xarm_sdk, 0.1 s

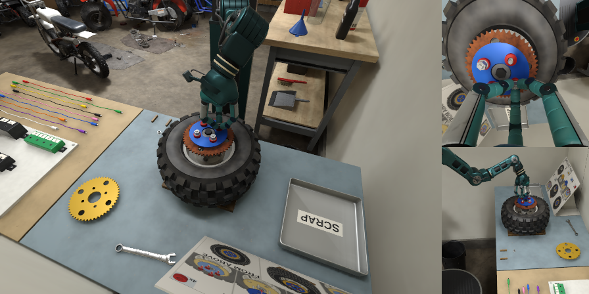R 588 84 218, -1 0 -100, -69 72 1, 7, tips 0 -12 152, 10 6 151, -10 6 152. Base. Camera 995 174 615, -63 -13 -77, -22 98 1
arm.set_servo_cartesian([587.6, 84.0, 218.2, 179.6, -0.2, -136.3])
arm.set_gripper_position(41)
arm.move_thumb(0.0, -12.1, 151.8)
arm.move_index(10.2, 5.9, 151.4)
arm.move_middle(-10.3, 5.9, 151.8)
base.move(0.0, 0.0, 0.0)

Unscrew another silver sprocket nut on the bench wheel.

arm.set_servo_cartesian([586.5, 83.8, 218.2, 179.6, 0.0, -109.9])
arm.set_gripper_position(27)
arm.move_thumb(0.0, 4.9, 141.8)
arm.move_index(-11.1, -6.0, 136.6)
arm.move_middle(12.0, -6.9, 136.3)
base.move(-0.1, 0.0, 0.0)
